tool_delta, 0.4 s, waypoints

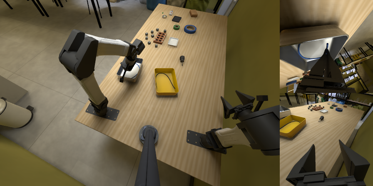R 466 494 268, -19 34 92, 91 -30 30, 75. L -101 581 515, -19 85 50, -85 -40 36, 3. Camera 628, 0 87 49, 100 0 0

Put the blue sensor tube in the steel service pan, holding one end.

R500500500 L502486519514499496497
